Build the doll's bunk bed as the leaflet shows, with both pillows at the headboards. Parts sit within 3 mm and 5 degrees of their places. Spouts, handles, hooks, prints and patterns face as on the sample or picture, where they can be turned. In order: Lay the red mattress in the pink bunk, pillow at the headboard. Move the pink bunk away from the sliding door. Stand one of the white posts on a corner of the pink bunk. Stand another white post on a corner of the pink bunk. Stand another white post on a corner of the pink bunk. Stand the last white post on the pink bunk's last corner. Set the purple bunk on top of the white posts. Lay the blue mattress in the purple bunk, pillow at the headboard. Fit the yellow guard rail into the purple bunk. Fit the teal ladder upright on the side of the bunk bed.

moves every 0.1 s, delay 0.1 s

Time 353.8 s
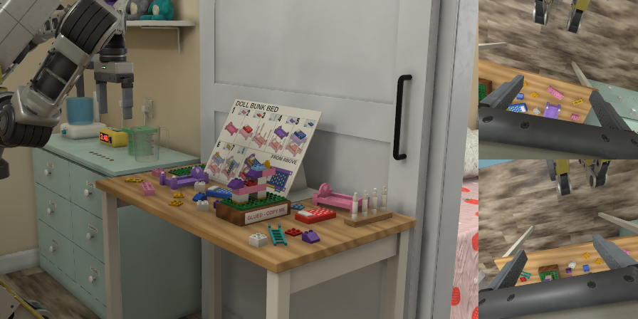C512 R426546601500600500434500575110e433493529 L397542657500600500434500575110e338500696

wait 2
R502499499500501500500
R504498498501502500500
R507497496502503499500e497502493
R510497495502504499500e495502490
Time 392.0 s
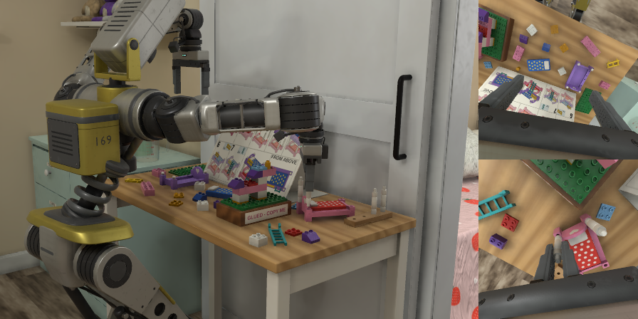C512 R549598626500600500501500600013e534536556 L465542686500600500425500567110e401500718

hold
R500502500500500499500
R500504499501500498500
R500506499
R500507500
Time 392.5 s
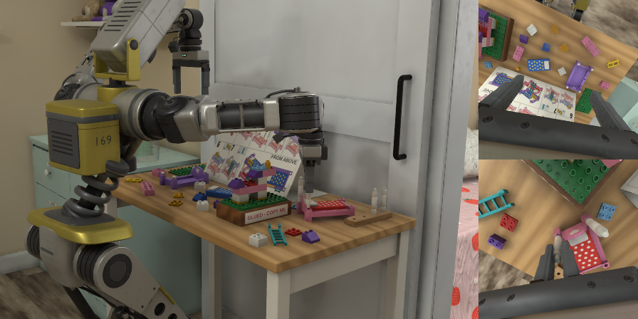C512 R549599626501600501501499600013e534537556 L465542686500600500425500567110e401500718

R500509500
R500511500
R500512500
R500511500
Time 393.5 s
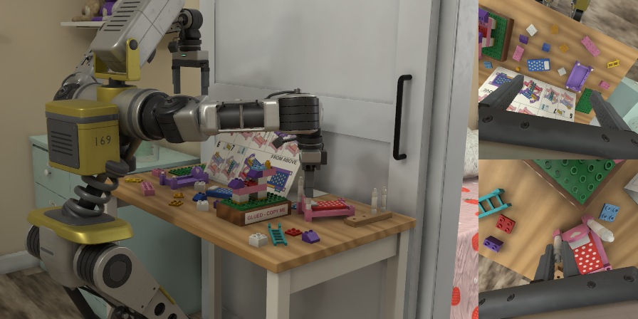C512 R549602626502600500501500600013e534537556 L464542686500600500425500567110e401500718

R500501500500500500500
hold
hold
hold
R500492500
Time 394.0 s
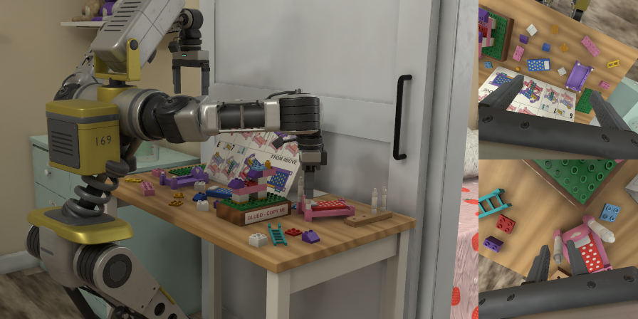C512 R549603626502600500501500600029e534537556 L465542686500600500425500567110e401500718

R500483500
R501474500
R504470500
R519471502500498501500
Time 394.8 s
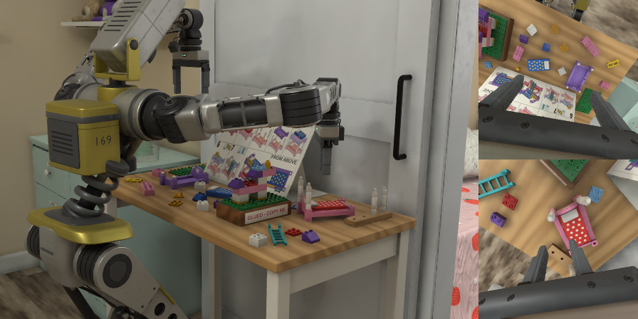C512 R561586628501600500497500600036e535533560 L465542686500600500425500567110e401500718

R551500505500495500500
R550505505500496500500
R547511505500496500500
R535519504500497499500
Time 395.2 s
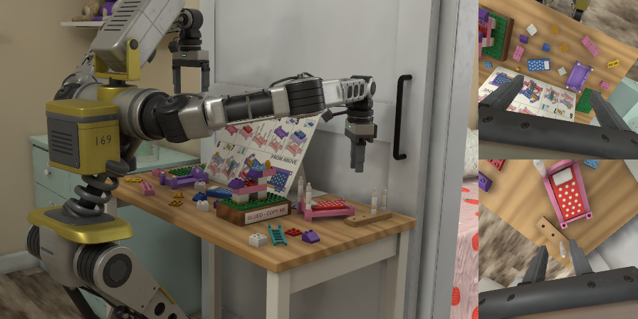C512 R583585630499600501491499600036e539530573 L465542686500600500425500567110e401500718

R521523502500498499500
R510521500
R503515500
R500507500
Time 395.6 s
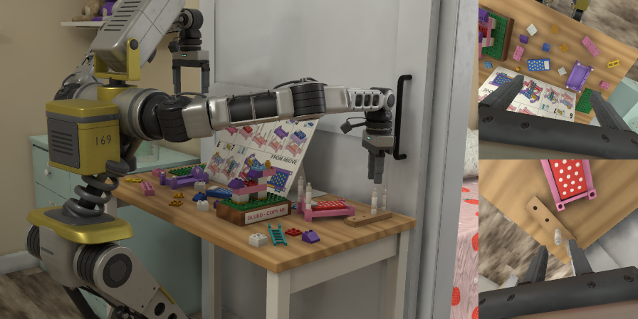C512 R593594631499600500487499599036e541534582 L465542686500600500425500567110e401500718

hold
hold
R501506500
R501512500
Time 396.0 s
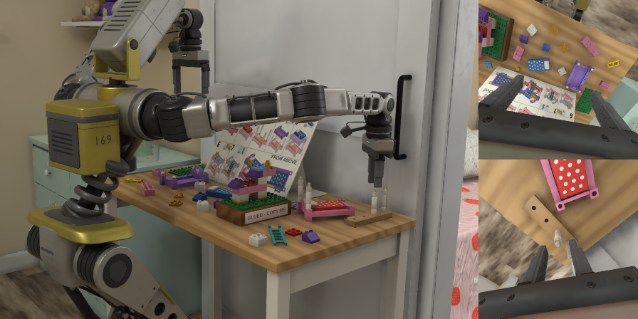C512 R593595631500600501487499599036e541535582 L465542686500600500425500567110e401500718

R501518500499499500500
R501520499
R500518499
R500514500
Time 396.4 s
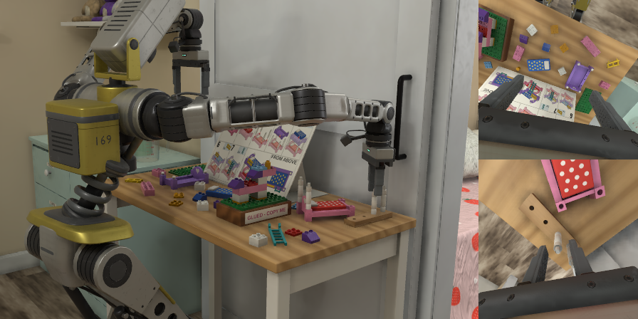C512 R594602631500600500486500599036e541537583 L465542686500600500425500567110e401500718

R500509500
R500506500
hold
hold
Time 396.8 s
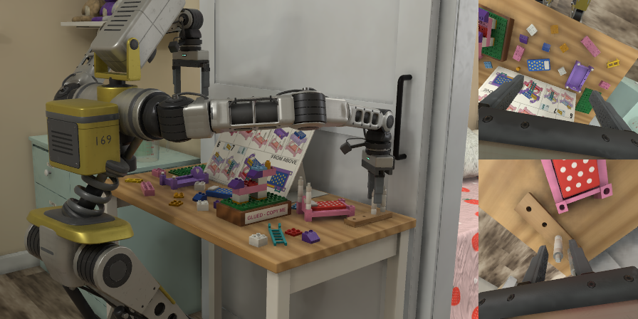C512 R594607631500600500486500599036e541539583 L465542686500600500425500567110e401500718

R500500500500500500464
hold
hold
hold
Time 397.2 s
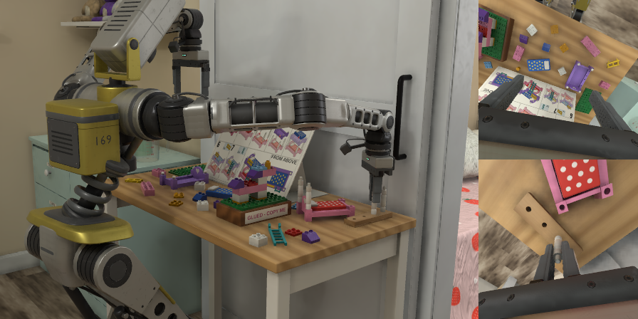C512 R594607631500600500486500599013e541539583 L465542686500600500425500567110e401500718

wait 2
R500493500
R500485500
R499475501500501500500
R496470504500502500500e498485499
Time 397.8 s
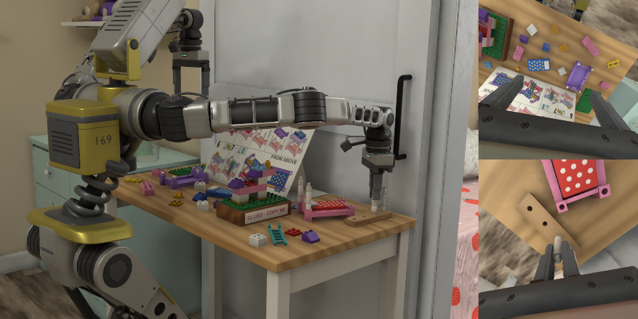C512 R594604631500600500486500599013e541538583 L465542686500600500425500567110e401500718

R487469513500504500500
R477472524500505500500
R471480531500506500500
R469488534500506500500
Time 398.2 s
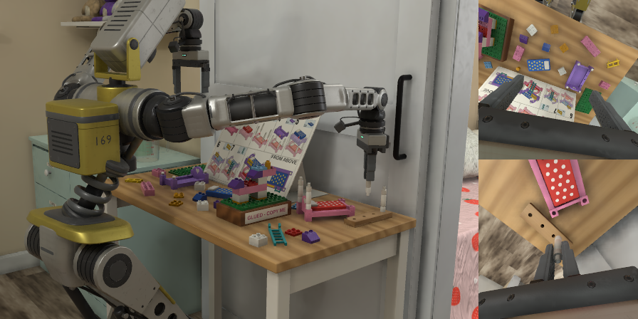C512 R588591636500600500492500600013e540532583 L465542686500600500425500567110e401500718

R470501531500505501500
R475511525500504501500
R485519515500503501500
R495521506501502500500
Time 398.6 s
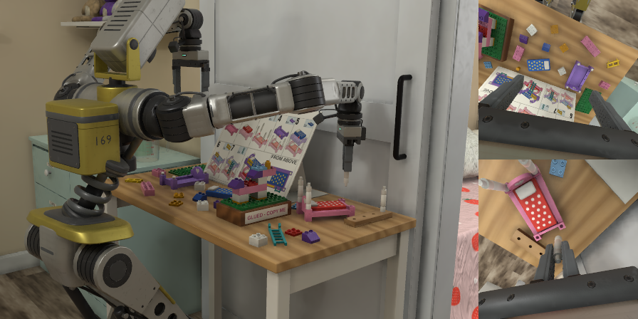C512 R575592650500600499500501600013e540531588 L465542686500600500425500567110e401500718

R499518501e501503501
R500512500
R500505501
hold
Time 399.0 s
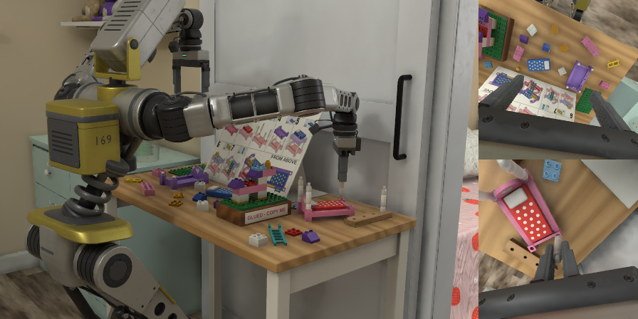C512 R574598650500600500501500600013e540532588 L465542686500600500425500567110e401500718

hold
hold
R501501499
R501503499499500499500
R501505499
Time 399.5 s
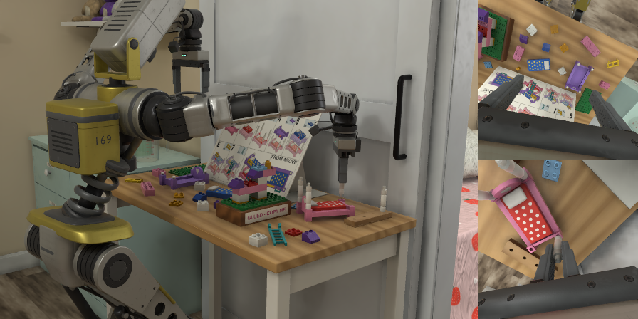C512 R575599650500600500501500600013e540532588 L465542686500600500425500567110e401500718

R500507500
R500509500
R500511500
R500512499
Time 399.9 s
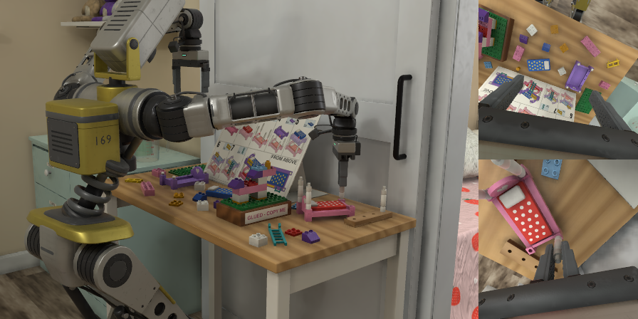C512 R575601650501600500501500600013e541533588 L465542686500600500425500567110e401500718

R501512499
hold
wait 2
R500505499
R500501499500500500516
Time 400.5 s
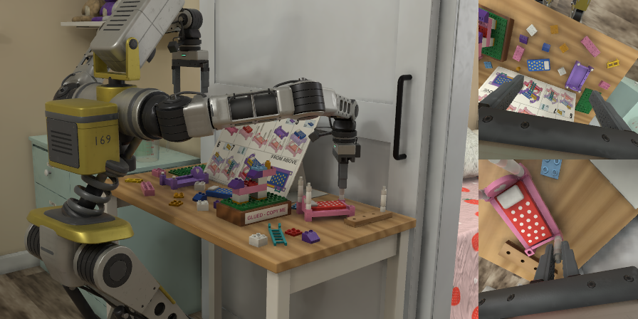C512 R575602650501600500501500600013e541534588 L464542686500600500425500567110e401500718

hold
hold
R500499500
hold
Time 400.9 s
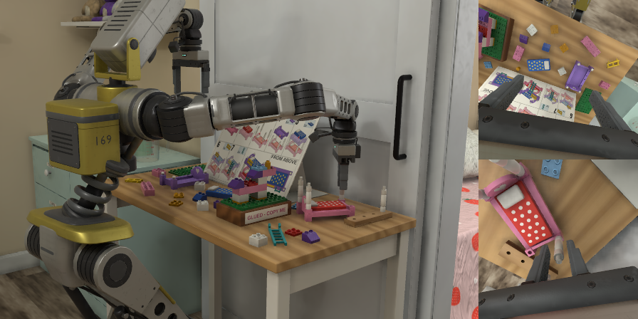C512 R575603650501600500501500600029e541534588 L465542686500600500425500567110e401500718

hold
hold
R500492500
R500483500
R501473500500499499500
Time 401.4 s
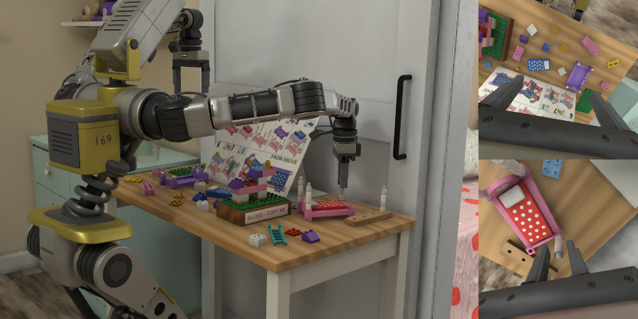C512 R575600650501600500501500600029e541533588 L465542686500600500425500567110e401500718

R504468498501497498500
R515469493502492495500
R527475486502488491507
R535484482503486489500
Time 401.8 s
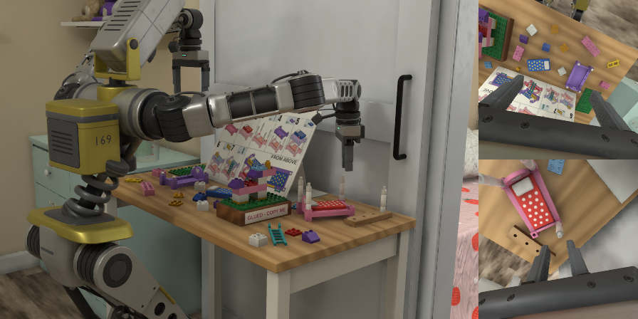C512 R579588648506600502493498600029e540529585 L465542686500600500425500567110e401500718

R537493482503486489500
R537501481502486489500e499501487
R536507481501486489500e500504489
R528515486501488490500
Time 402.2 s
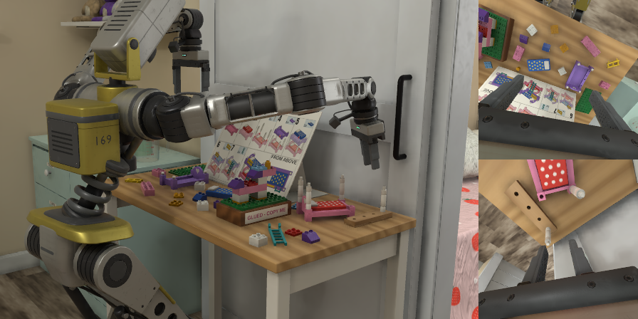C512 R595585640521597509472497596036e539530579 L465542686500600500425500567110e401500718

R518524491500492493500
R508522496500496496500
R502515499
hold
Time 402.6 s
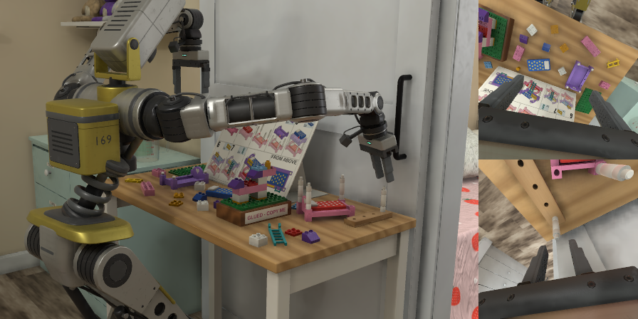C512 R602594637528595512462500592036e540534575 L465542686500600500425500567110e401500718

R500502501
hold
hold
R500506500
R500512500
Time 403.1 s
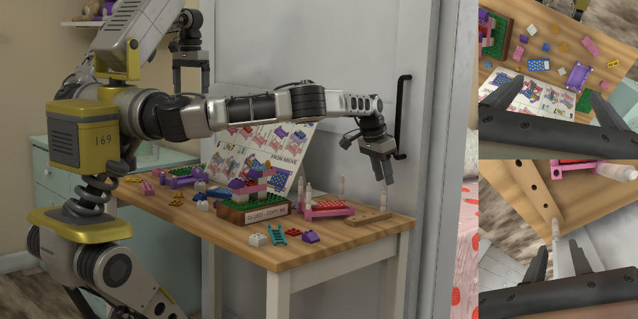C512 R602595637528595512462500593036e540534576 L465542686500600500425500567110e401500718

R500518499
R501520499500499500500
R501518500
R500514500
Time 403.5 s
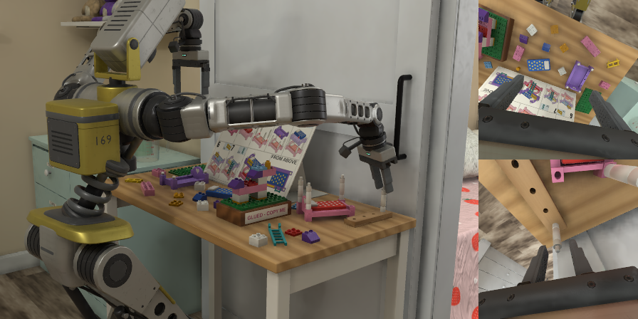C512 R602602637528595512462500592036e540537576 L465542686500600500425500567110e401500718

R500510500
R500506500
hold
hold
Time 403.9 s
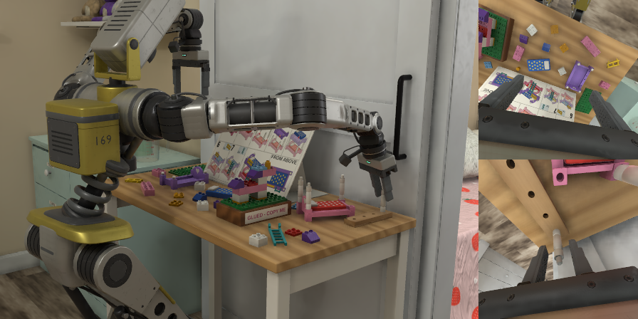C512 R602606637528595512461500592036e540538577 L465542686500600500425500567110e401500718

R500500500500500500464
hold
hold
hold
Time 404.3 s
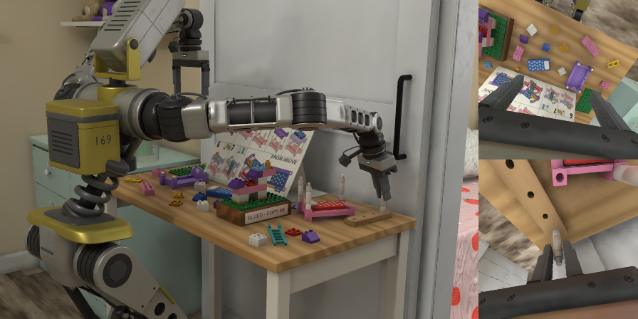C512 R602606637528595512461500592013e540538577 L465542686500600500425500567110e401500718

hold
hold
R500492500
R499483500
R497472499500499500500
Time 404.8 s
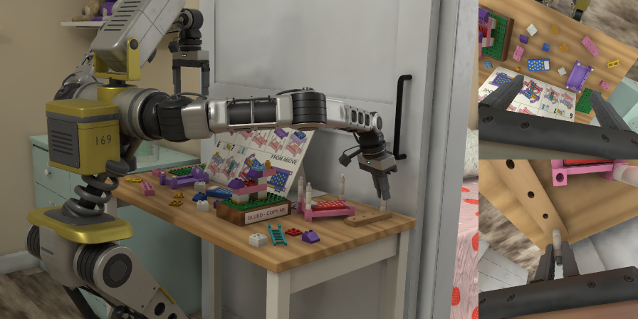C512 R602605637528595512461500592013e540538577 L465542686500600500425500567110e401500718

R491466499500498500500
R475467497500496500500
R461474496499495500500
R455487495499495500500e491497471
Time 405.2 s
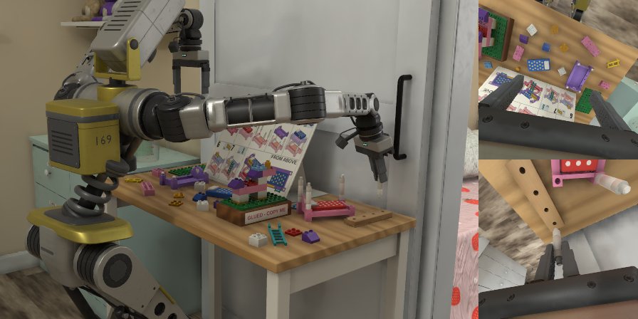C512 R597592636528595513458500591013e539534571 L465542686500600500425500567110e401500718

R457501495500495501500e491502473
R471515496500496501500e495505484
R487523498
R496521500500499501500
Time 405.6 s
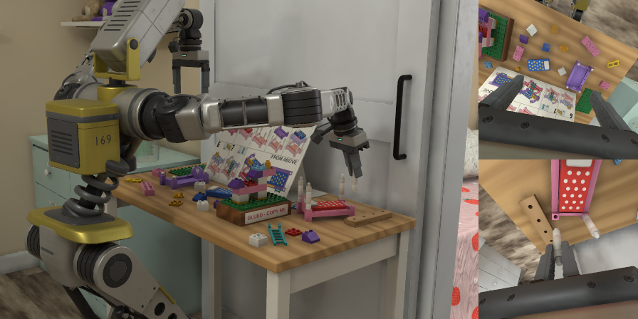C512 R580591634527595515452500588013e536534560 L465542686500600500425500567110e401500718

R499514500
R500507500
hold
hold
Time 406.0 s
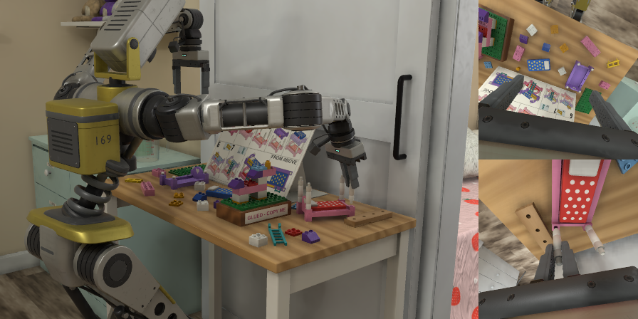C512 R579598634526595515451500587013e536536560 L465542686500600500425500567110e401500718

hold
R500502500500500499500
R500504500500500498500
R500506500
R500507500
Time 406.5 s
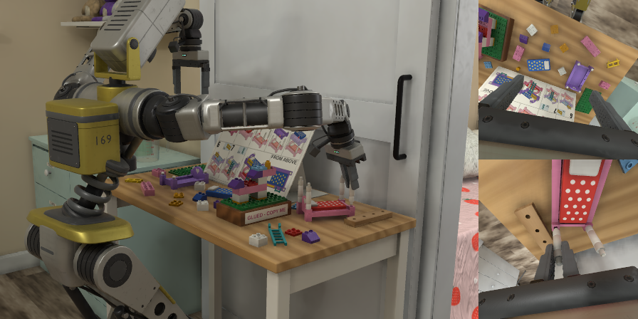C512 R579599634528595515451500587013e536536560 L465542686500600500425500567110e401500718

R500509500
R500510500
R501511500
R501511500
